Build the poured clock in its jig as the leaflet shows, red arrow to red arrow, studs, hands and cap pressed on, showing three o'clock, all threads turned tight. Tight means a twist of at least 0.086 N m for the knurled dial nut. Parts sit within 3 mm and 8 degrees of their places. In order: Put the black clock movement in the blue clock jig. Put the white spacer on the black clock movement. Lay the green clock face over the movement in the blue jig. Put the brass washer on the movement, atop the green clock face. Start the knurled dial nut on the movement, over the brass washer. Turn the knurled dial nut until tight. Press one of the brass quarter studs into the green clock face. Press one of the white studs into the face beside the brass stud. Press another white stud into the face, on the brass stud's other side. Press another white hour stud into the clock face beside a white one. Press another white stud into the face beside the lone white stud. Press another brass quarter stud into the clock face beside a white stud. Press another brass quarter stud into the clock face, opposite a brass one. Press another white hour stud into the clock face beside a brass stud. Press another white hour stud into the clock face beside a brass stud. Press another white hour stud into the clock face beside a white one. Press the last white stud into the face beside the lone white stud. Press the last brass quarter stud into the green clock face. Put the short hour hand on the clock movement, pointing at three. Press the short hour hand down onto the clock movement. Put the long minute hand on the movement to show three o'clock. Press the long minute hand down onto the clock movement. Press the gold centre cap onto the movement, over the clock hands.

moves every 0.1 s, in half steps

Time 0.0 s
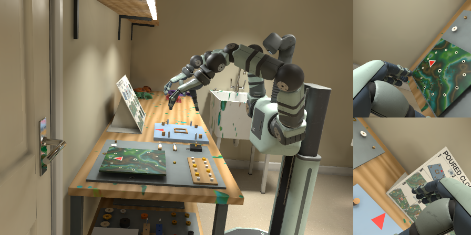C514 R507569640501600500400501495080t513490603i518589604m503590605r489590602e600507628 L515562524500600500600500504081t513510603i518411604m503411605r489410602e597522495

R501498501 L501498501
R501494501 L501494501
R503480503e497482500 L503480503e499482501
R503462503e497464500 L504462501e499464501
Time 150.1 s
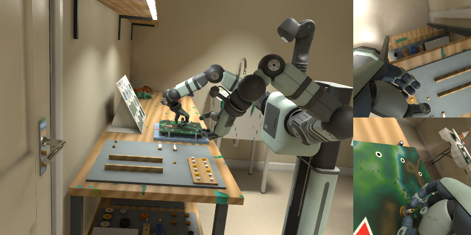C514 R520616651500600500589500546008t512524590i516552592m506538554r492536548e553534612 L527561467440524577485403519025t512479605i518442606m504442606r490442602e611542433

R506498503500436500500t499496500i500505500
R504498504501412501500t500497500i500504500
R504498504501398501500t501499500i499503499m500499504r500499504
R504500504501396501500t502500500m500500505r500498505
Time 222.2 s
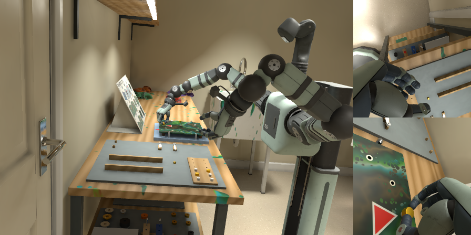C514 R495615650501600501431502428005t514526590i515549592m506538553r492535547e572534655 L527561467440524577485403519025t512479605i518442606m504442606r490442602e611542433

R503504500t503522487i505479485
R503508500i504479484r500501500
R503512500t504523487i505478484m500500499
R503516500t504523486
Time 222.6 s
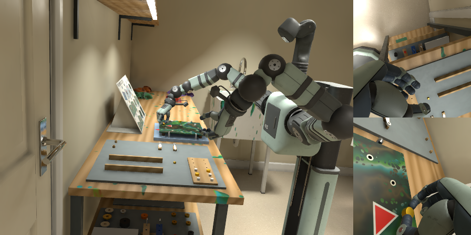C514 R495615650501600501431501428005t514526590i515549592m506538554r492536548e571535655 L527561467440524577485403519025t512479605i518442606m504442606r490442602e611542433

R503520500
hold
hold
R503506500
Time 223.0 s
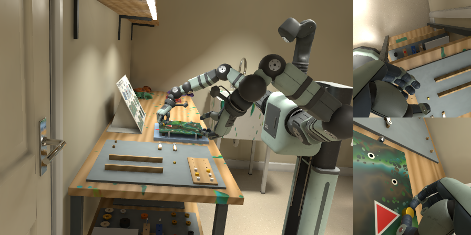C514 R495616650501600501431501428005t514526590i515549592m506538553r492536547e571535655 L527561467440524577485403519025t512479605i518442606m504442606r490442602e610542433

R501502501
R501500501
hold
hold
Rt502513494i503488493
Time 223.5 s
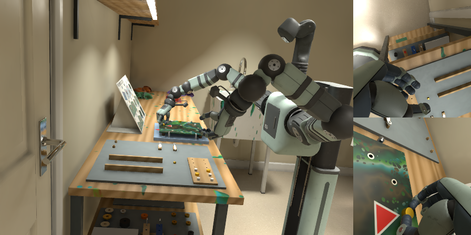C514 R495616650501600501431502428005t514526591i515549592m506538553r492536547e571535655 L527561467440524577485403519025t512479605i518442606m504442606r490442602e611542433

R503498500t500500499i500499500
Rt500499500i500501500
R503492500
R504472493t500499500i500501500
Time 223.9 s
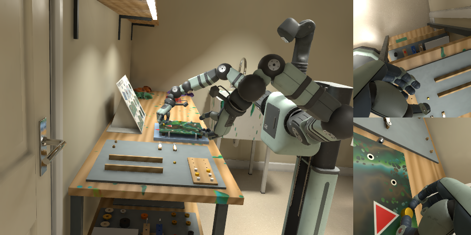C514 R495615650502600501431502428006t514525591i515550593m506538553r492536547e572534655 L527561467440524577485403519025t512479605i518442606m504442606r490442602e611542433

R510452480
R523448451t500497500i499505500m500499503r500499503
R532456423t500494500i499508499m500500505r500498505
R538474408t500496500m499500506r500498506
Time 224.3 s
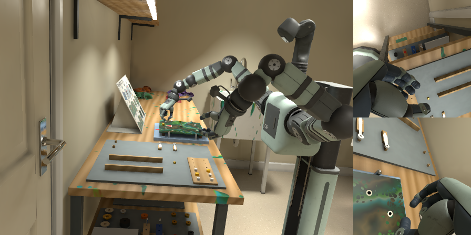C514 R500605637501600501431502428013t514520591i514556592m506537556r492535551e576524652 L527561467440524577485403519025t512479605i518442606m504442606r490442602e611542433

R541490402m499500505e519458476
R540498399499500501500t501501500m500500504r500499503
R542500400m500500503
R542500400t500501500
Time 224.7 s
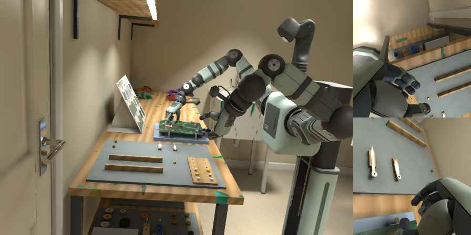C514 R508605615501600501430501428014t514520591i514558592m505537561r492533555e580515646 L527561467440524577485403519025t512479605i518442606m504442606r490442602e611542433

R542498400
R540498399
R540500399m500500501
R542500400
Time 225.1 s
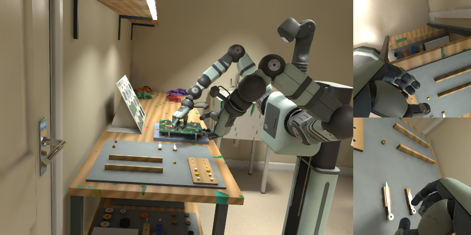C514 R517605592501600501430501428014t514521591i514558592m505537562r492533555e580509636 L527561467440524577485403519025t512479605i518442606m504442606r490442602e611542433

R542498400
R541498402
R542498400497500500500
R542500400
